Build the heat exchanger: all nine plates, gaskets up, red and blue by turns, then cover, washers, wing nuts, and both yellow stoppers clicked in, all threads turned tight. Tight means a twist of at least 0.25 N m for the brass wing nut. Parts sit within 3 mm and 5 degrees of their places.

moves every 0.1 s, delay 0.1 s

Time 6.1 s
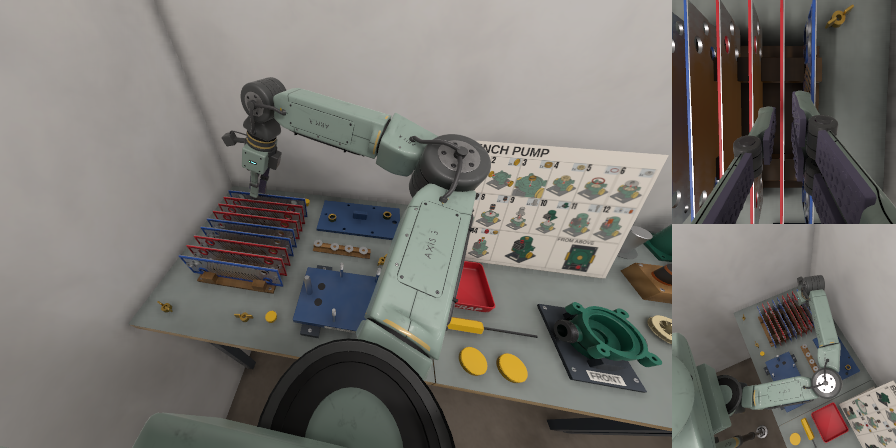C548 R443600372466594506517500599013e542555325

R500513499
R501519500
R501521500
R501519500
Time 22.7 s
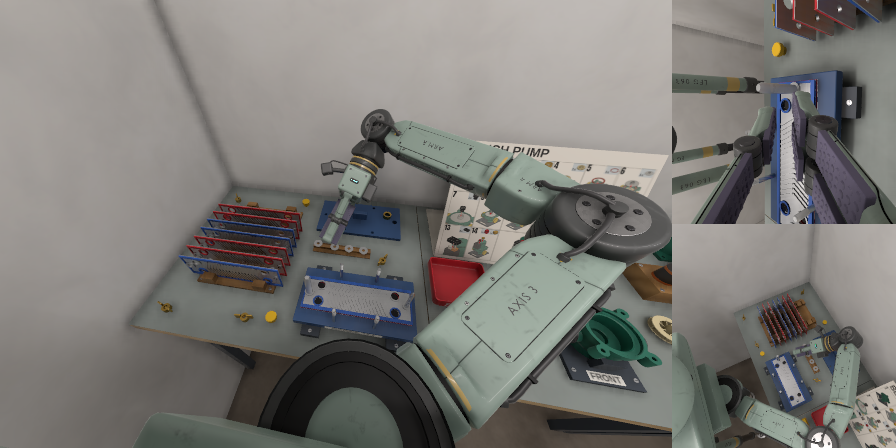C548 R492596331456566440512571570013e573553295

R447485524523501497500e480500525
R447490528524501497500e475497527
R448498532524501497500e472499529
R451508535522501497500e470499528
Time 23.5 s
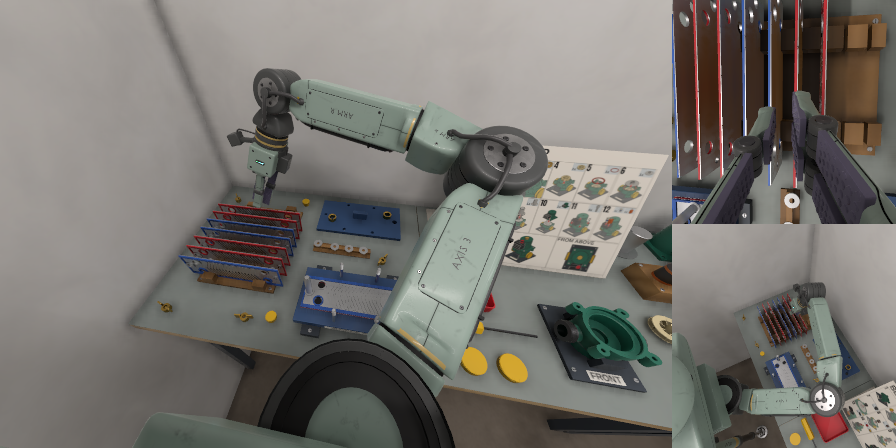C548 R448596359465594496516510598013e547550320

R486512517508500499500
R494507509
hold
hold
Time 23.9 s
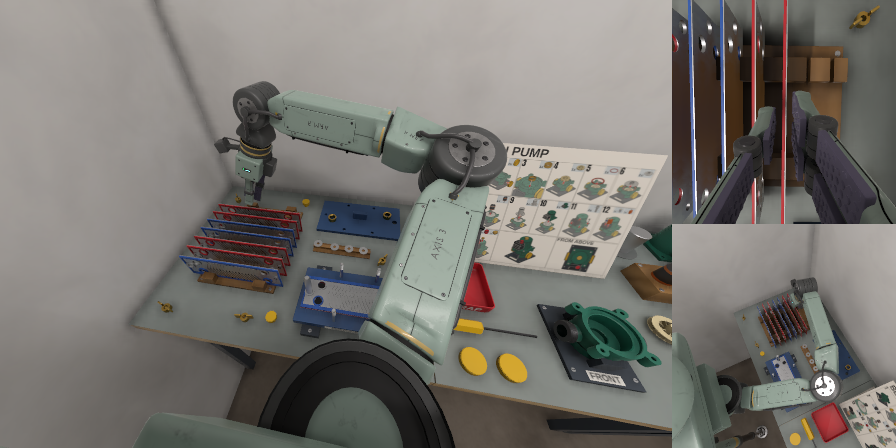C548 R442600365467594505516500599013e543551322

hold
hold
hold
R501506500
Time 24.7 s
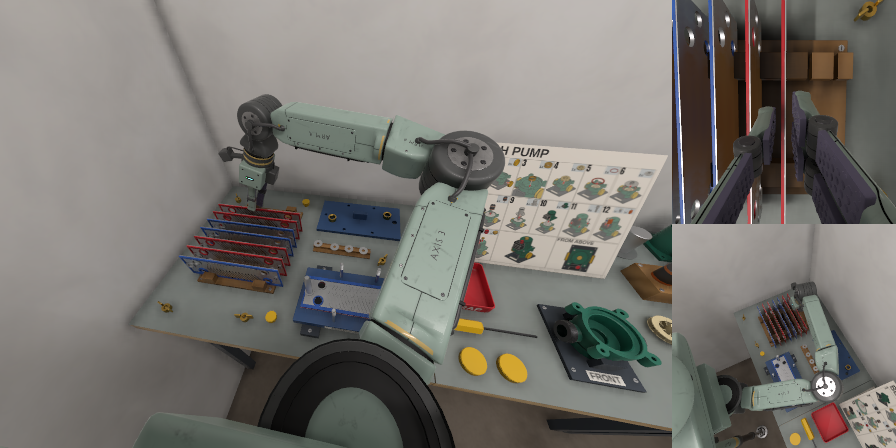C548 R442606365466594506517500599013e544553322

R501515500
R500509500
hold
hold
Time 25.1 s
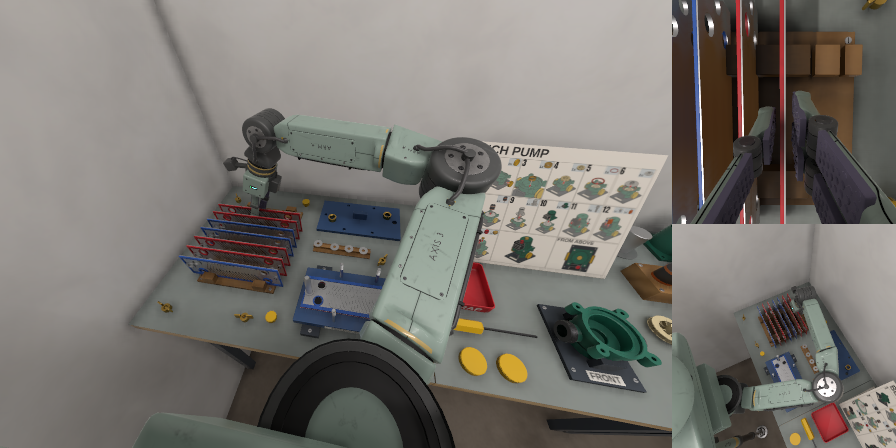C548 R442612365466594506517500599013e545556323

R500499500500500500487
hold
hold
hold
hold
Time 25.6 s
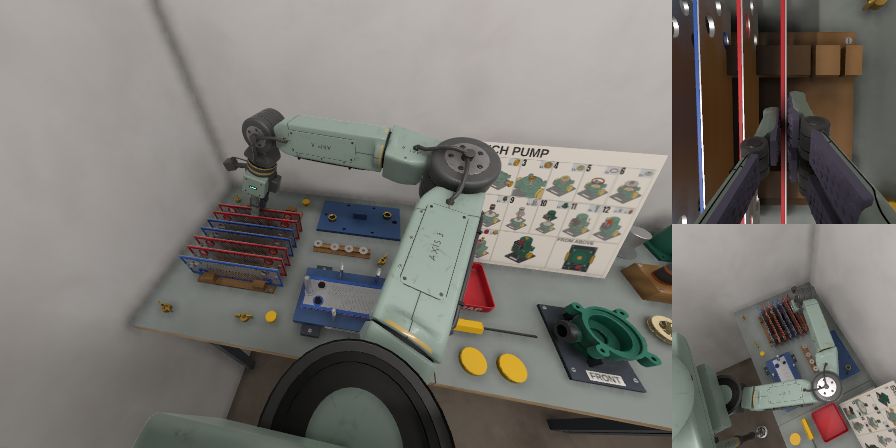C548 R442612365466594506517500599004e545555323

hold
hold
hold
R500492500
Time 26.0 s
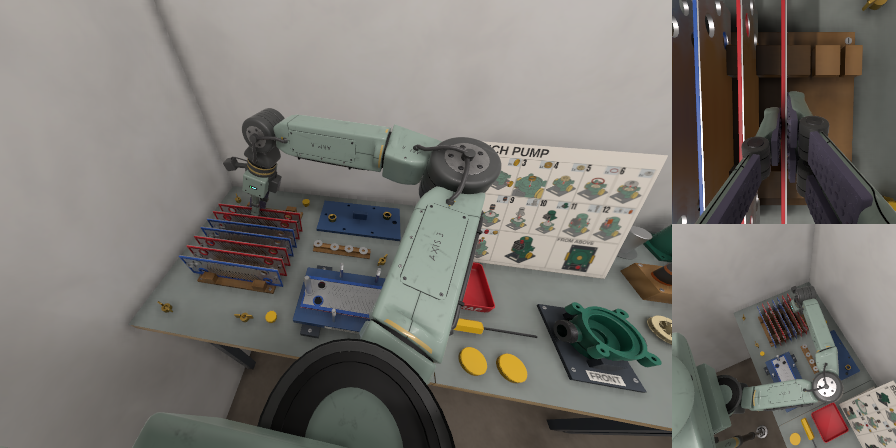C548 R442612365466594506517500599003e545555323

R500482500
R500467500
R501456500
R503454497499499500500
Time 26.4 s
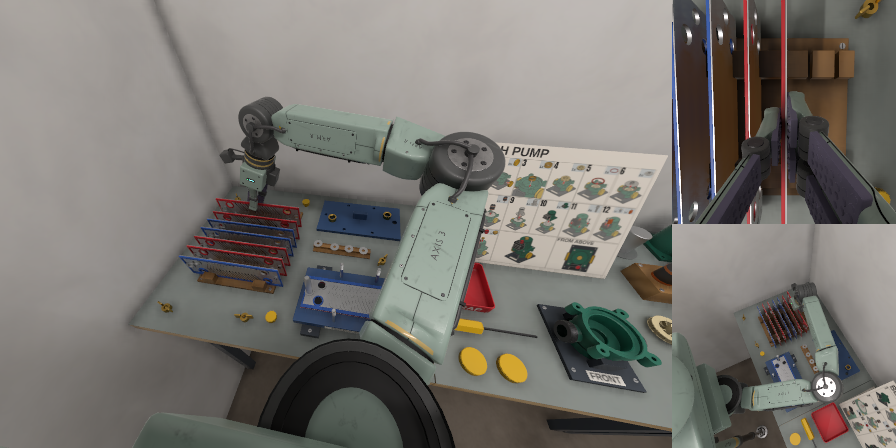C548 R443601365466594506517500599003e544550321

R507460494496499501500e500496498
R520474485489500502500e512514498
R534487475482500503500e523521494
R544492468477500504500
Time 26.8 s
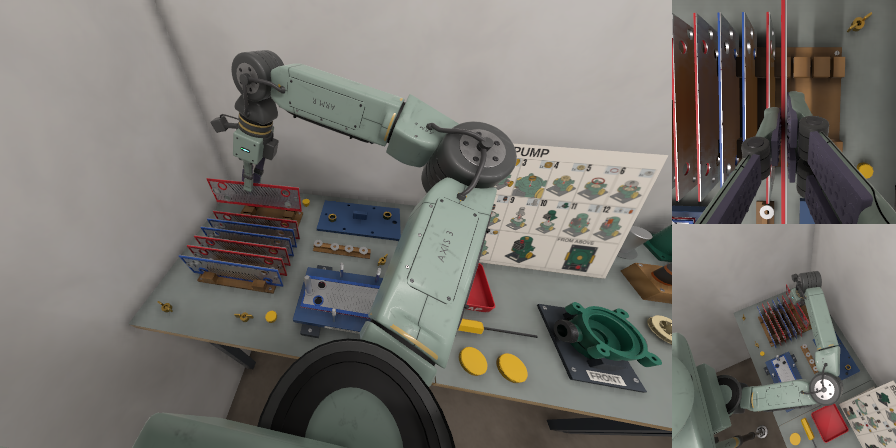C548 R447587361465594499517507598003e546550320

R548493464475500504500e532516482
R549496463473500504500e532516479
R548499463472500504500e529520480
R548503463471499504500
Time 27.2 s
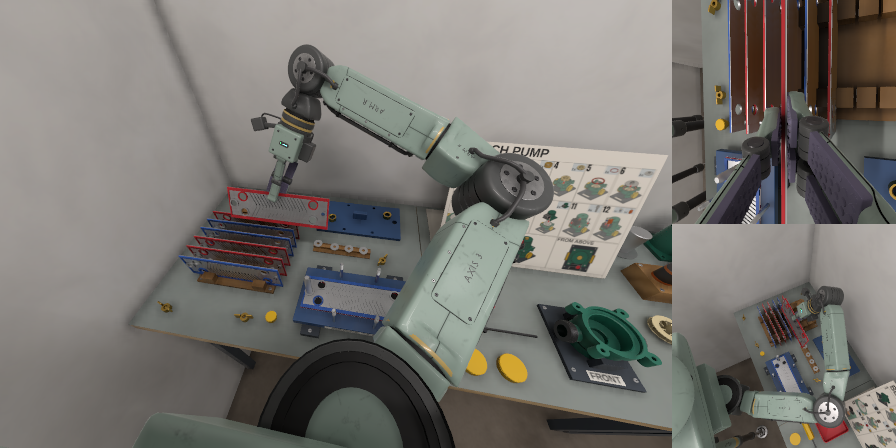C548 R469584345458583464515546588003e563560311

R547507464471499504500
R544512466472499504500
R542515467472499504500
R541517468471500504500e522534473
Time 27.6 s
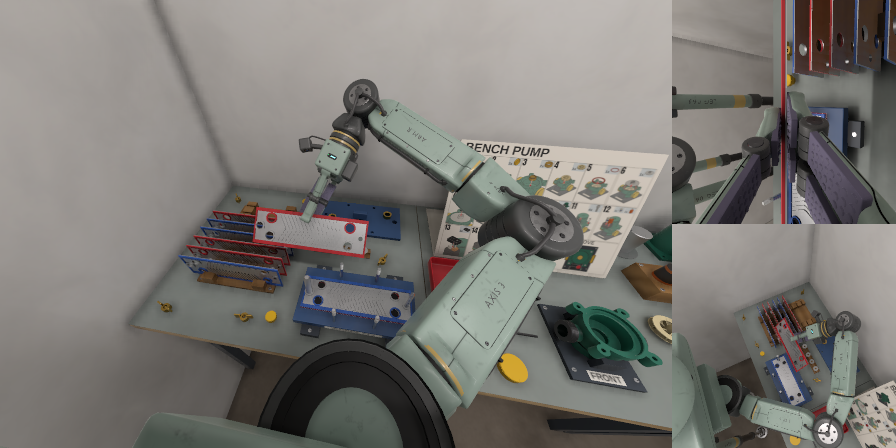C548 R488587329453558434510578562003e574574301

R541518468471500504500e521532469
R539519469473499504500e518529469
R534520473476499504500e514515473
R522521482484499503500e509503482
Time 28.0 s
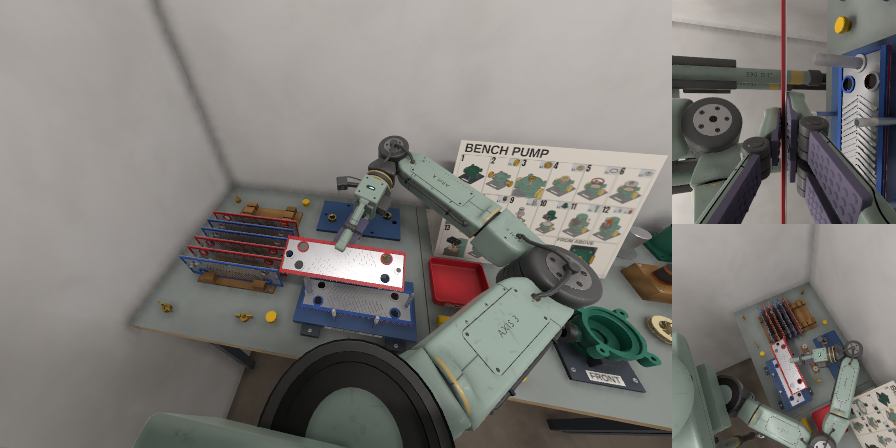C548 R503594318451529418505595530003e580584291

R510521491493499501500e503499494
R503516497e501502498
R500509500
hold
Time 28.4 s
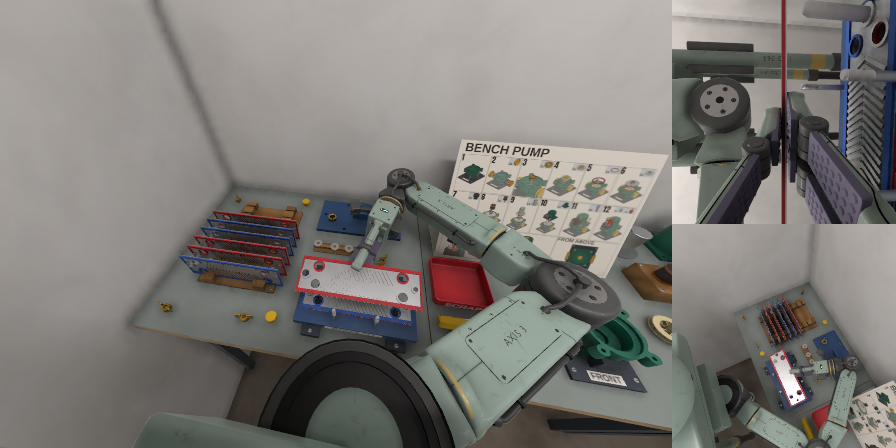C548 R510602313451515414502599515003e582586286

R500501500
hold
hold
R500504500
R500509500
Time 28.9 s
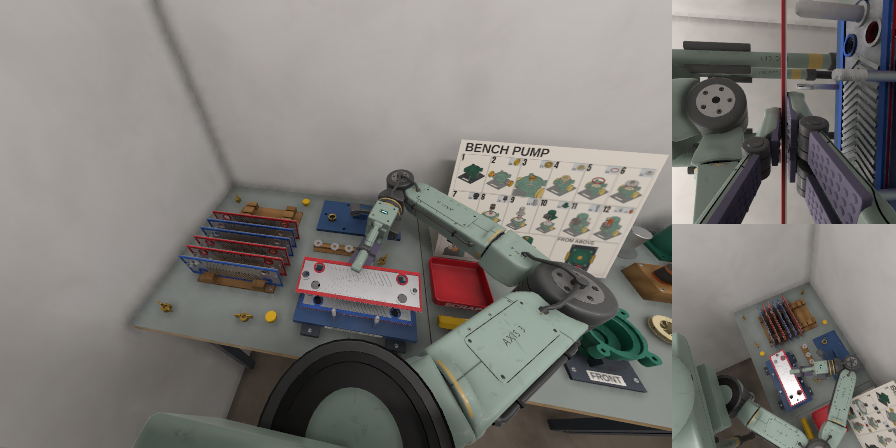C548 R510603313451515414502599516003e582586286

R500514500
R500516500
R500518500
R500521500e499508500
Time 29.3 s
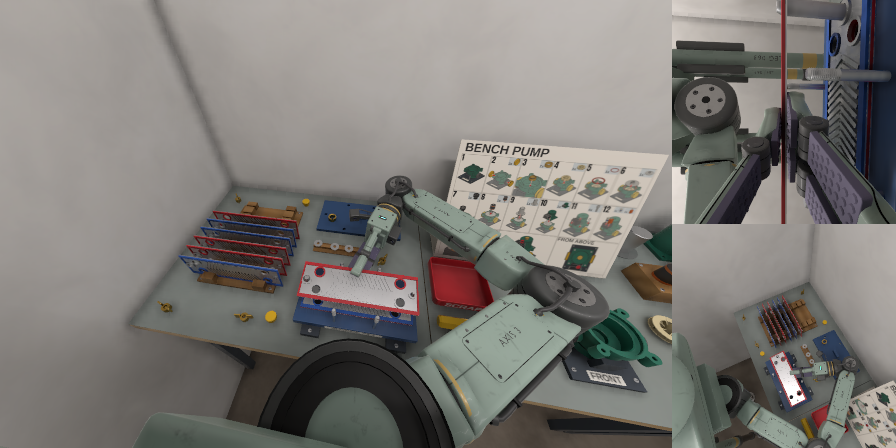C548 R510608313451515414502599515003e582590286

R500520500e499500502
R500516500e499493504
R500509500500501499500e500493502
Re500496501
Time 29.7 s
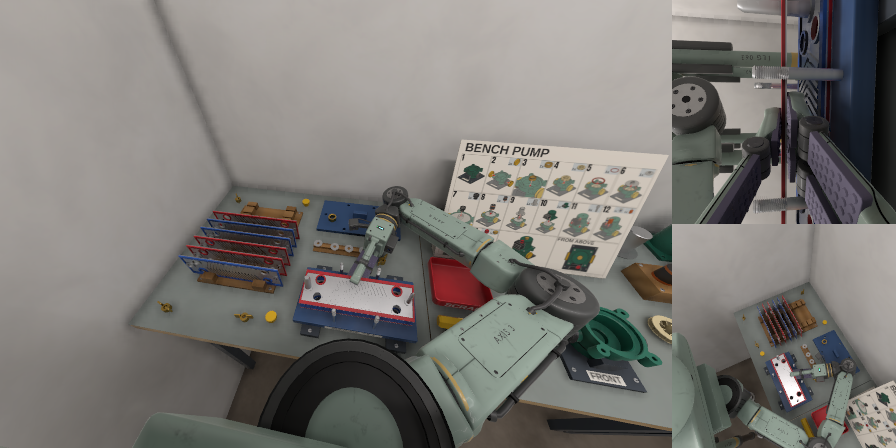C548 R510617313451514414502599515003e582590287

R500500501500500500500
hold
R500500500500500500510
R500499500500501500507
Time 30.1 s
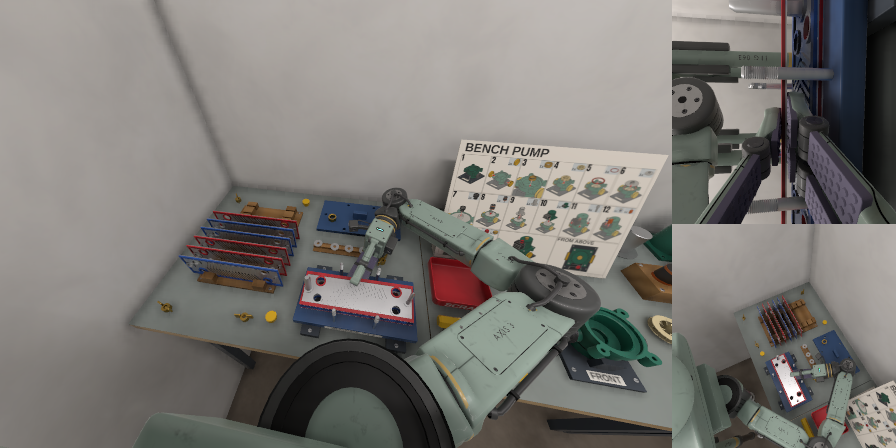C548 R510617313451515414503599515003e581590288

R501498501
R504499507500500500500
R508499513e496489510
R509497517502500500500e494474515
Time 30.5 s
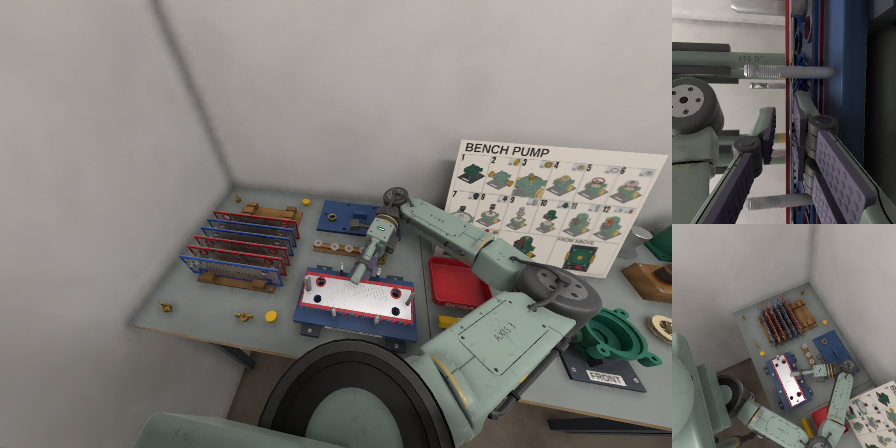C548 R510617314450515414503599515013e581590288

R509492517505500499500
R504480512513500498500
R497468507521500497500e501450494
R480464507526500495500e497442495
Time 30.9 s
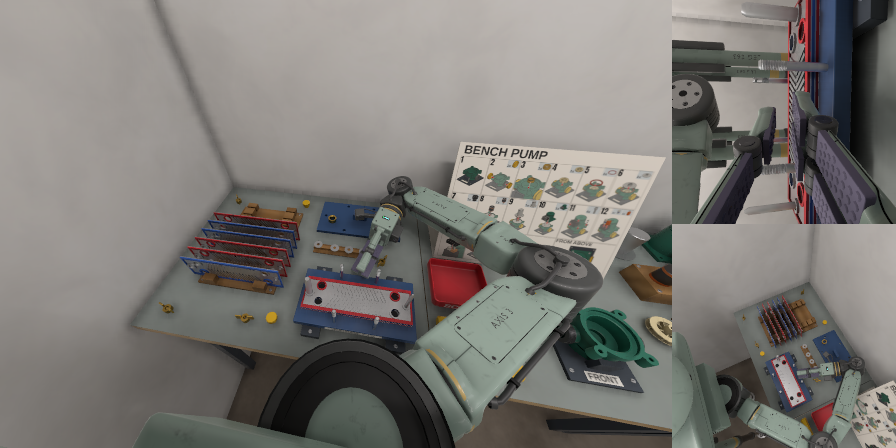C548 R514614321451523416504597525013e580581291

R462468511527500495500e492455500
R449474515527500496500e488464507
R443478515527500496500e484467511
R440479515526500496500
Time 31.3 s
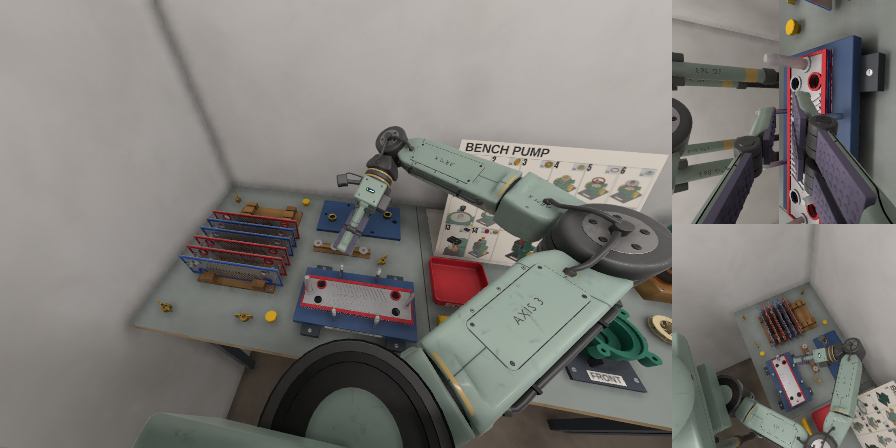C548 R497598326455561435511576564013e575555293

R439480516526501496500e480481519
R440484518526501496500e480496526
R440490521526501497500e475495529
R441500525525501497500e471497531
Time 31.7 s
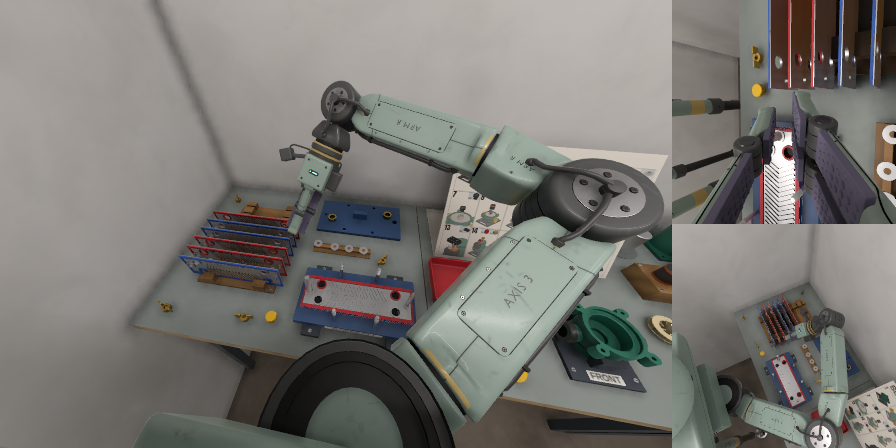C548 R474591332460582460514549586013e568550300

R443510527524501497500e467502534
R449520528522501498500e468505531
R454525528520501498500e468499525
R467520522515501499500e476497516
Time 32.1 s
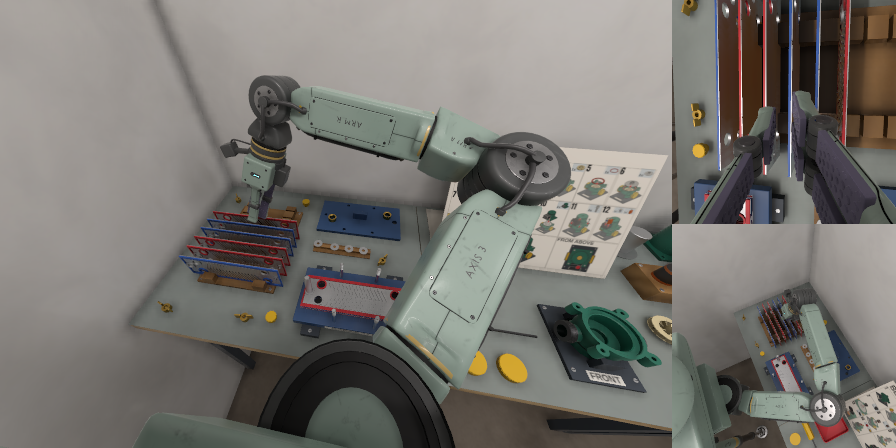C548 R447596345465593494516512598013e551548316

R480513514510500499500e486503511
R491507507e493506507
Re499505503
hold
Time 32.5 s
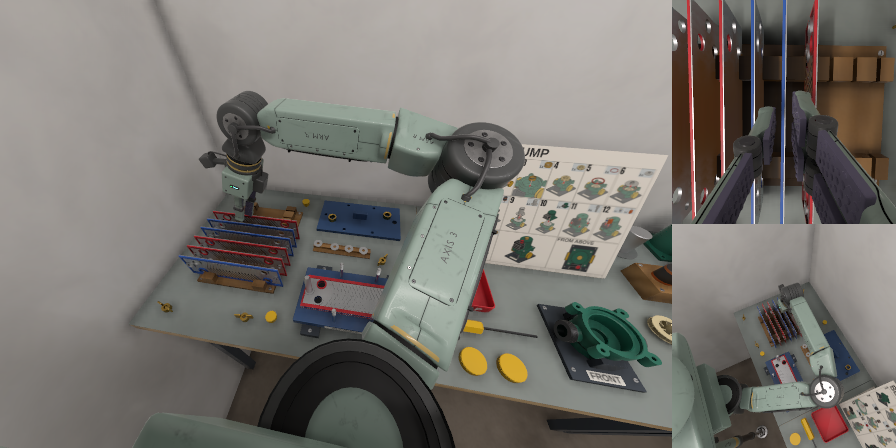C548 R440600350466594505516500599013e546549319

R500501500
hold
hold
hold
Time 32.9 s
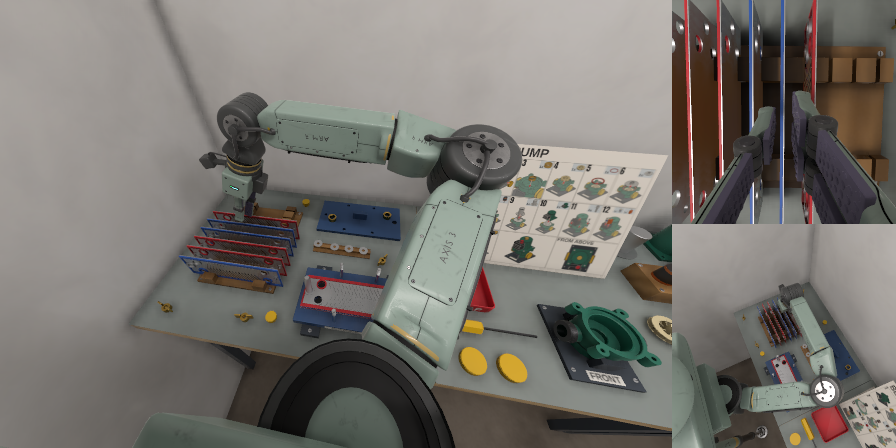C548 R440600350466594506516500599013e546549320

R500501500
hold
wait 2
R500506500
R500512499
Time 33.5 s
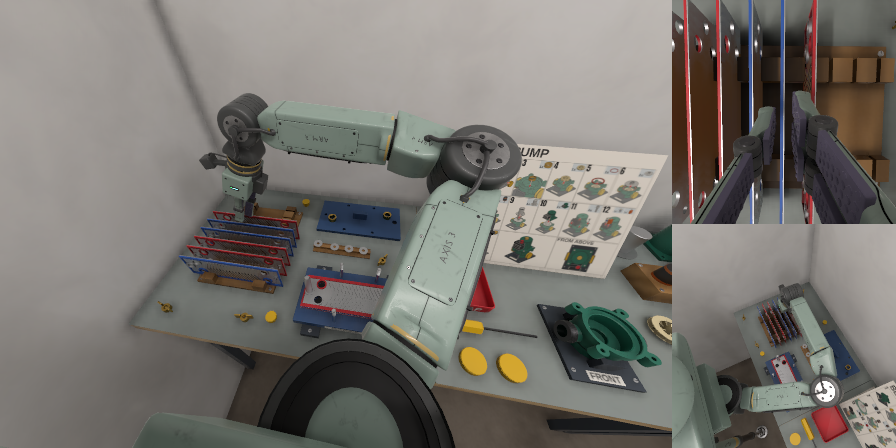C548 R440601350466594506516500599013e546550320

R501518499
R501521499
R501519500
R501514499
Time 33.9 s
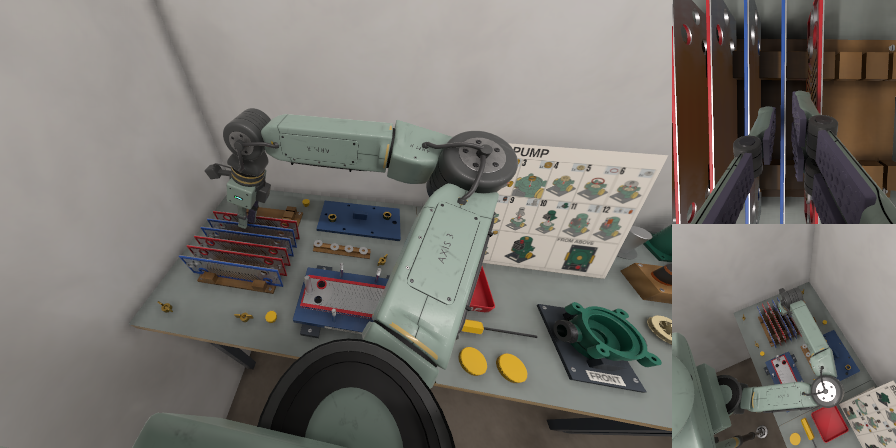C548 R440609350466594505516500599013e547553321

R500508500
hold
R500500500
R500499500500501500487
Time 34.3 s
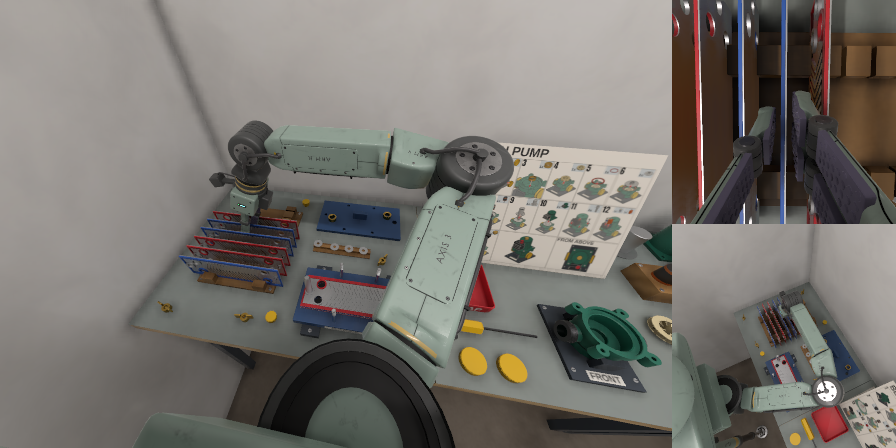C548 R440612350466594506516500599013e547554321

hold
R500500500
hold
hold
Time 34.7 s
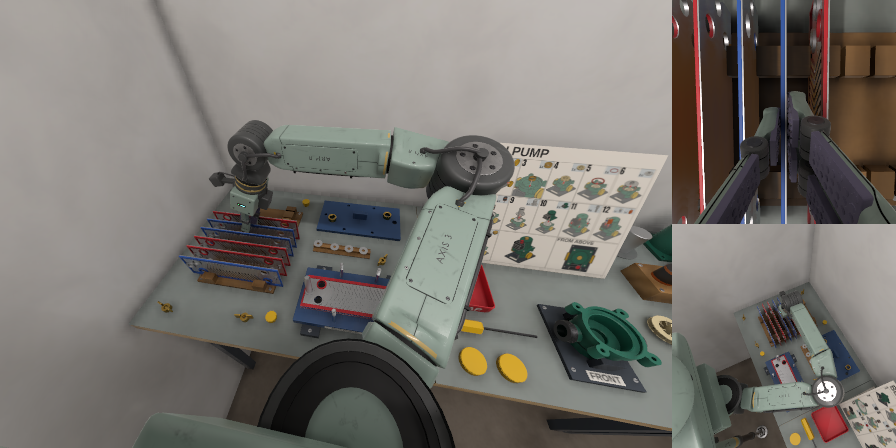C548 R440612350466594506517500599004e547554321

hold
hold
hold
R500492500
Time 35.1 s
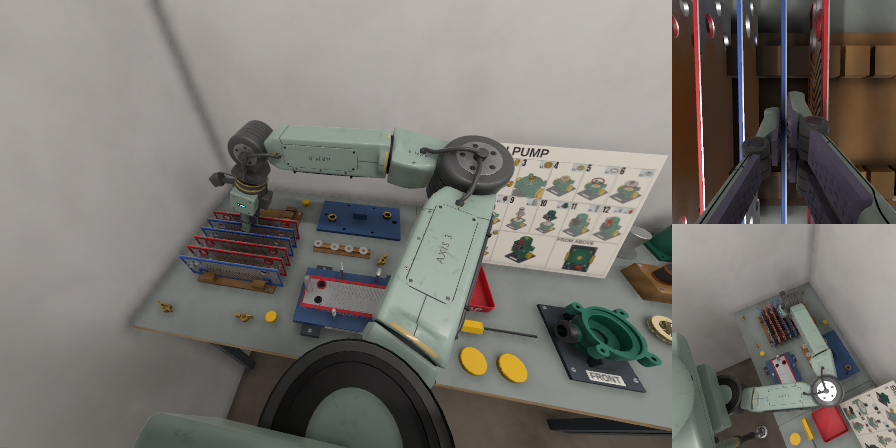C548 R440612350466594506517500599003e547554321

R500481500
R500464500
R501452499500499500500
R505453497498499500500e500490496
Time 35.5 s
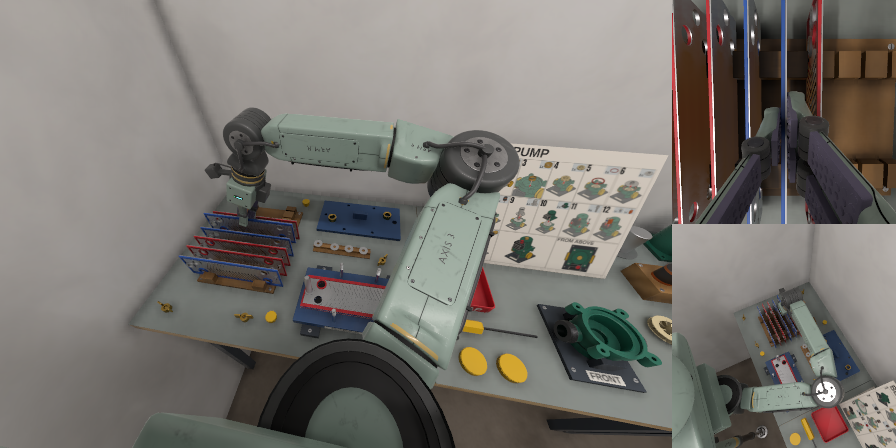C548 R440604350466594506517500599003e547551320

R511463494494500501500e504507500
R527476487486500503500e517521497
R544486478478500504500
R555492473473500504500e535525482
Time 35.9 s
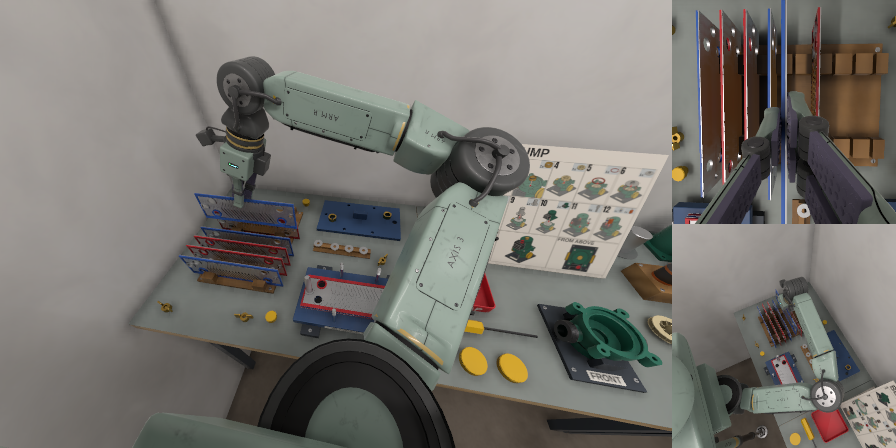C548 R449586345464593492516514598003e554554316

R556494472471500504500e534522478
R557498471469500505500e532528478
R556503470468499505500e530535478
R554509471467499505500e526536478
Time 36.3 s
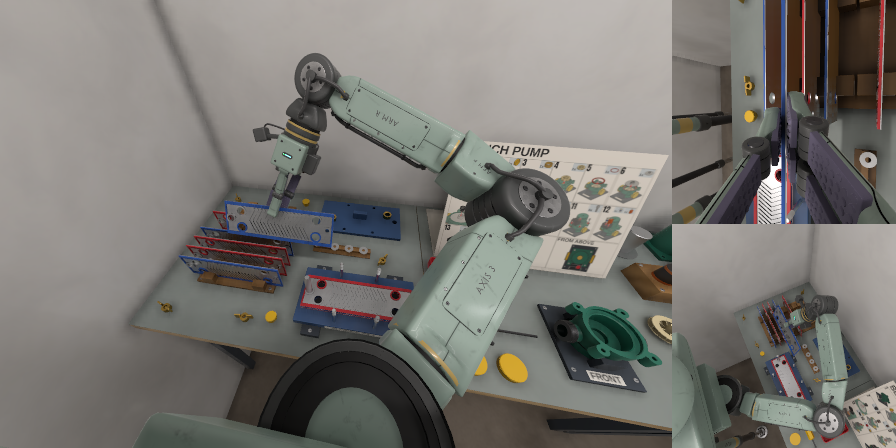C548 R473584333457578455514555583003e568567306

R551513473468499504500
R549517473469499504500
R548520473468500505500
R546521475469500505500
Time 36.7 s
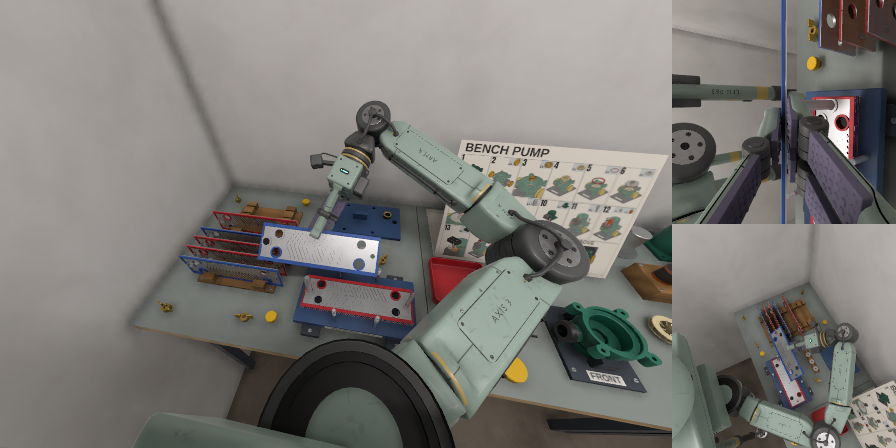C548 R494590321452547426508587549003e578583295

R542521477472499504500e515515471
R528522485481499502500e510495481
R514522492490499501500e504492493
R504517497e501495499
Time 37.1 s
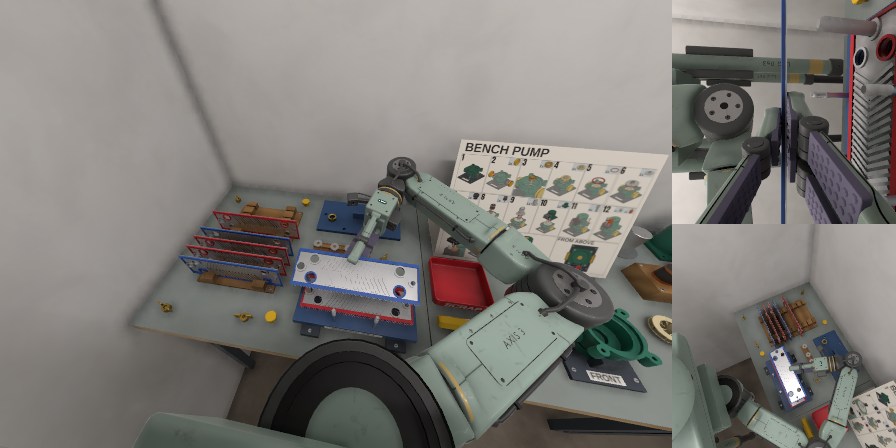C548 R509599313450516415503599517003e582587286

R501510499
R500504500
hold
hold
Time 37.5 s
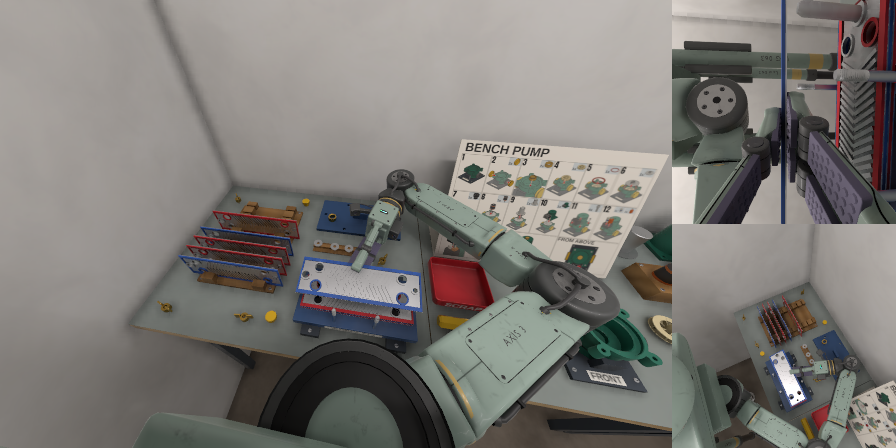C548 R510603313451515414502599516003e582586286

hold
hold
hold
R500499500
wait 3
R500504500
R500509500
R500513500
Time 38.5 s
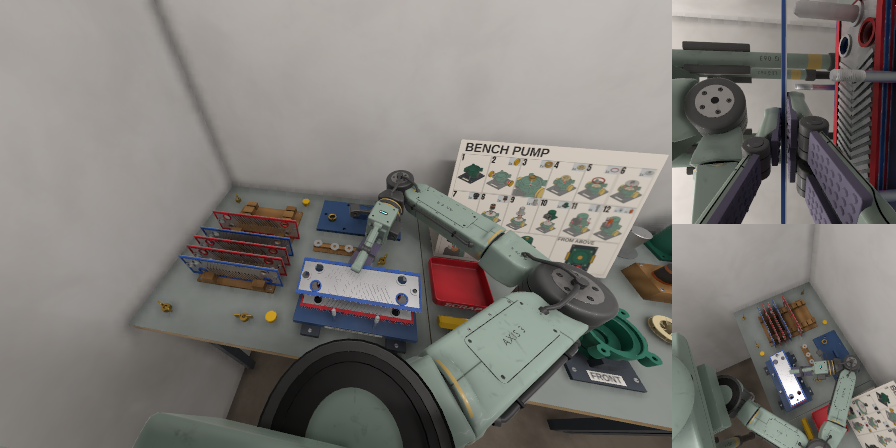C548 R510604313451515414502599516003e582587286

R500515500
R500517500
R500520500
R500519501
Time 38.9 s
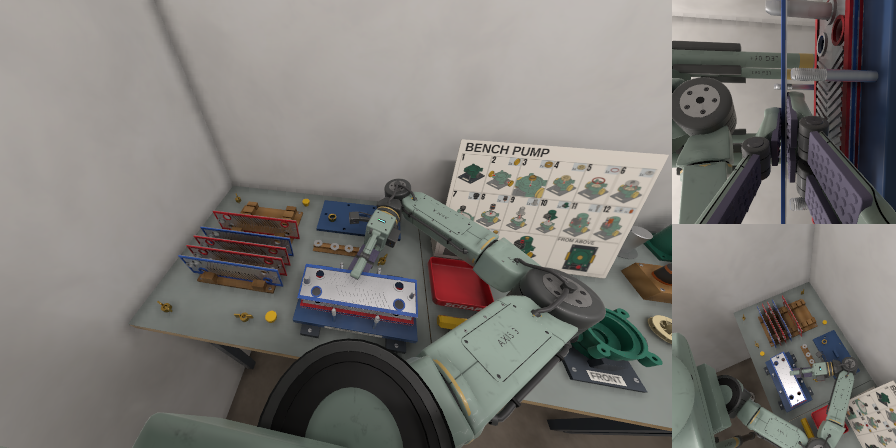C548 R510611313451515414502599516003e582590286

R500515501e499499502
R500508500e500493502
R500503500500500499500
hold
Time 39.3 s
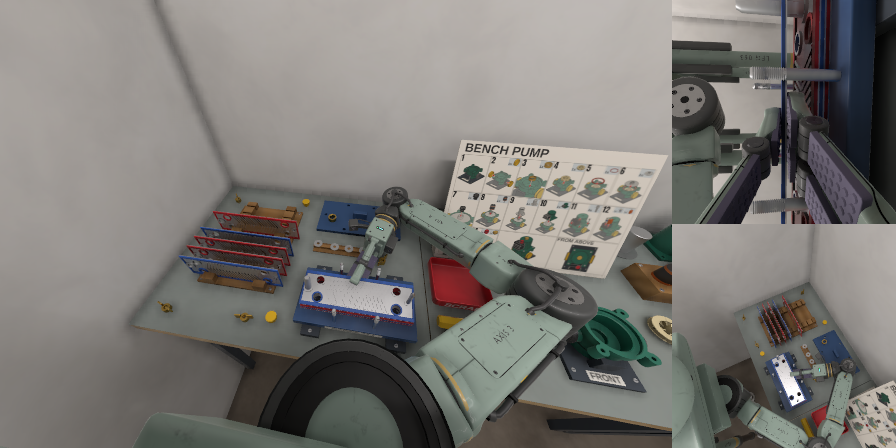C548 R510616313451515414503599515003e581592287

hold
R500499500500500500510
R501498501500500500507
R504499507e499493504
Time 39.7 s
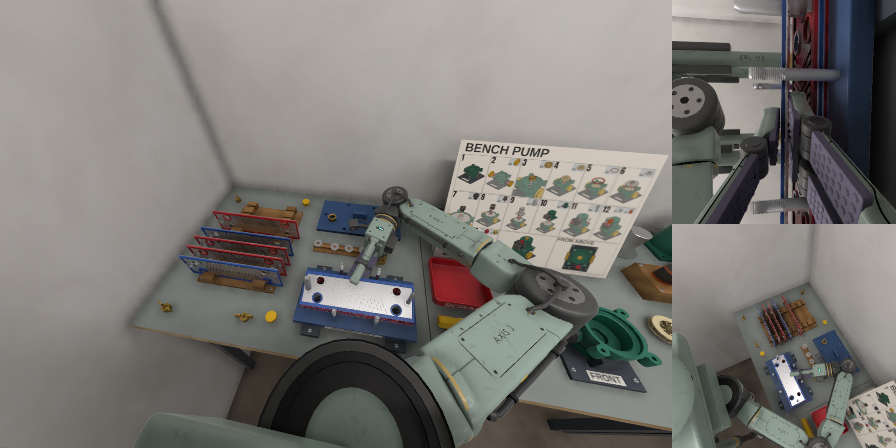C548 R510616313451515414503599515009e581591287

R508499513e497481510
R510497517502500500500e495468514
R509492518505500499500
R504480513514500498500e497456504
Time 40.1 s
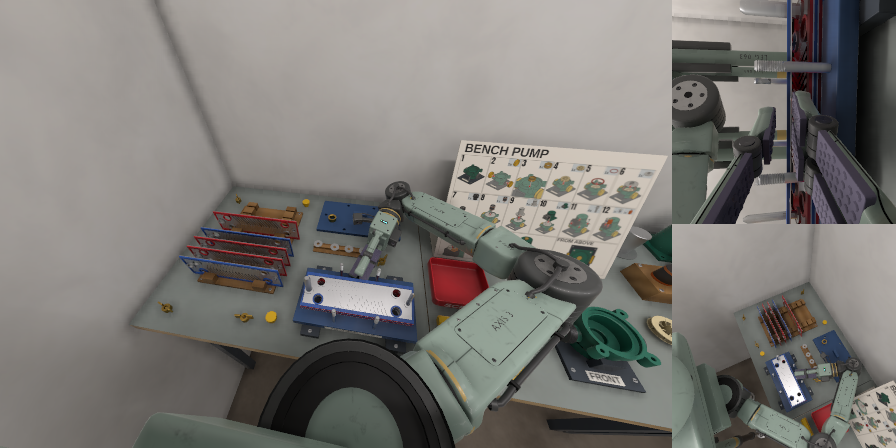C548 R513616319451517415503598517013e580585291

R495469508522500497500
R478465509527500495500
R461470514528500495500
R449475518527500496500e486464509
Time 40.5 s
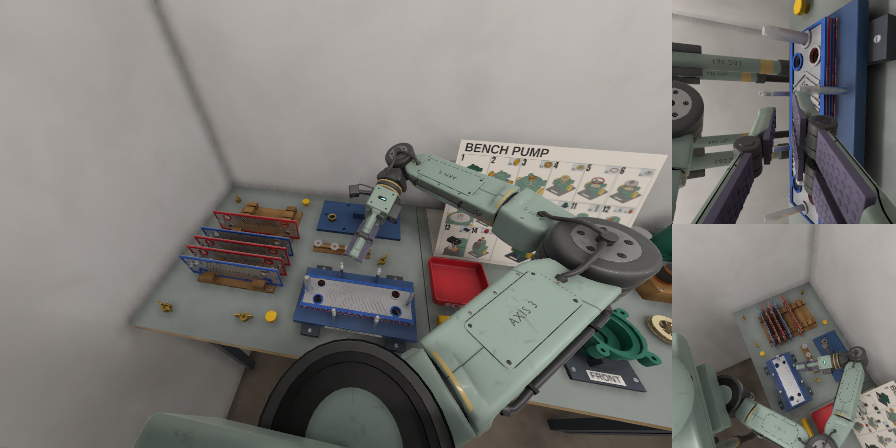C548 R504601325453551428509584554013e578562291

R444479519525500496500
R442480519525500496500
R442481520525501497500e480482519
R440484523526501497500e478495526
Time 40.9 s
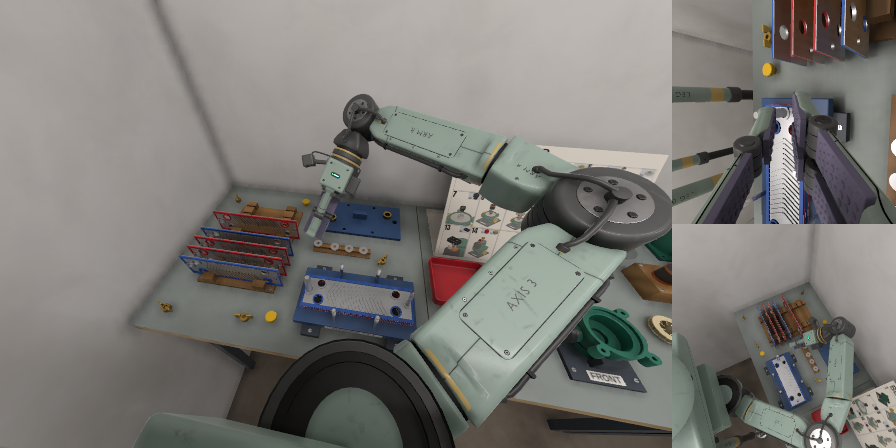C548 R483593332458575449513561578013e572551296

R441490526526501497500e474498530
R442501530526501497500e469501533
R446512533524501497500e468501531
R451521536522501497500e468508531
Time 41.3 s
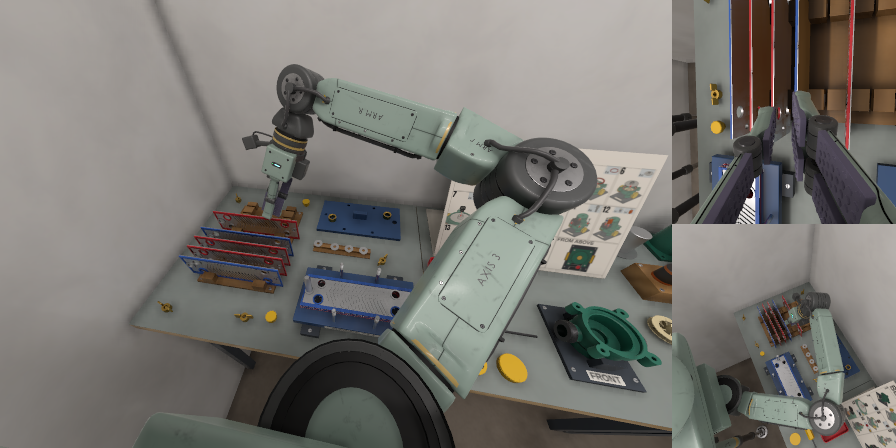C548 R456591345463592484515523596013e556549312

R457524535519501498500e469506526
R469520525514501499500e478501516
R480514517509501499500
R492507508505501500500
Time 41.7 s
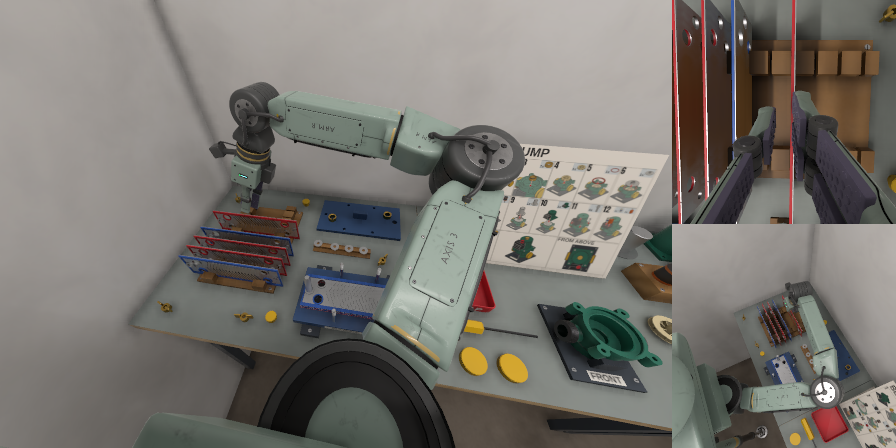C548 R441599357466594504516501599013e545549320

R499504503
hold
R500500500500500500500
R500501500
R500506500
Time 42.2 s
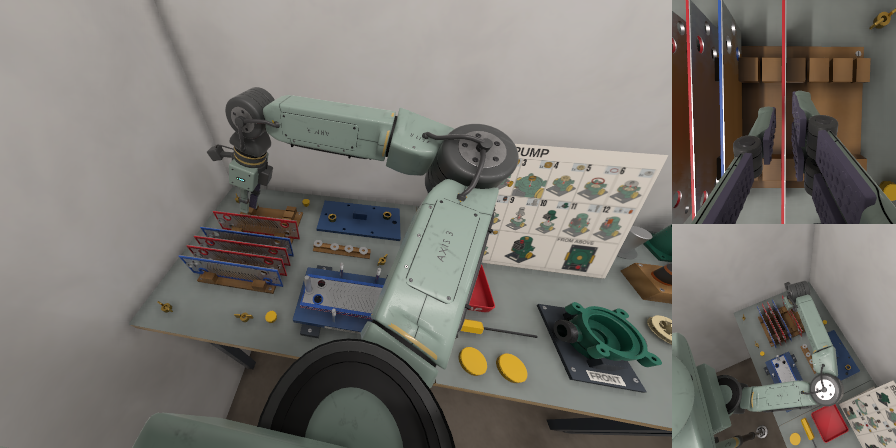C548 R441600357466594506517500599013e545549320

R501513500
R501519500
R502521500
R501519500
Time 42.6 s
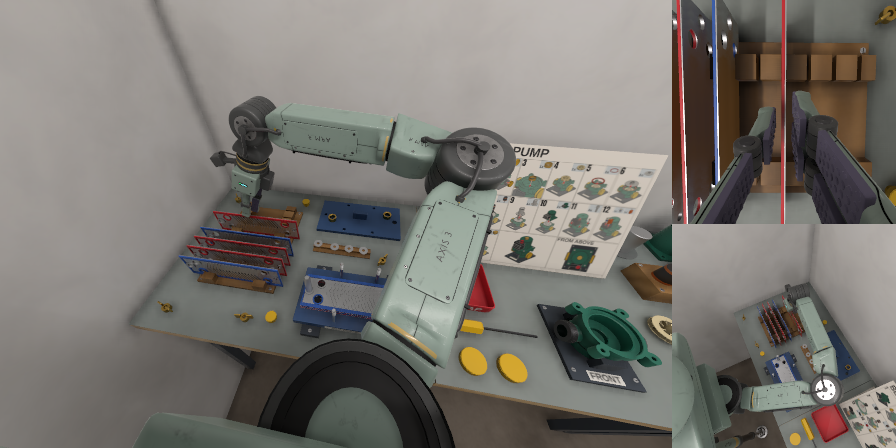C548 R441605357466594506516500599013e546551321

R501515500
R500509499
hold
hold
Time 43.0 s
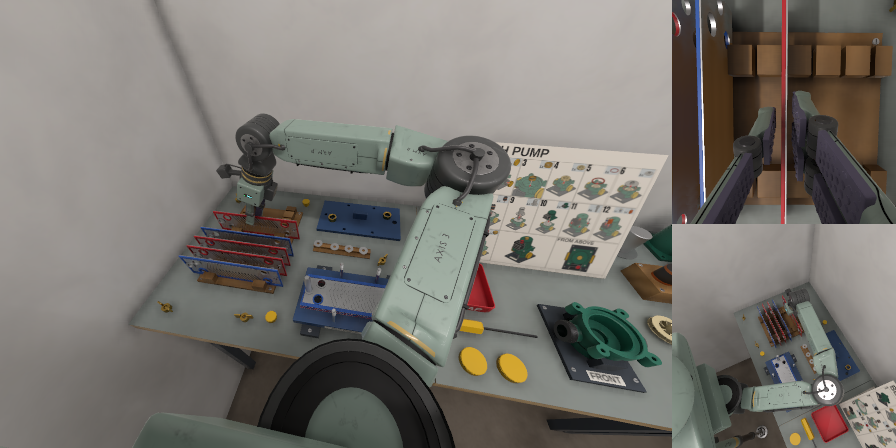C548 R441612357466594506516500599013e547554321

R501500500500500500487
hold
R500500500
hold
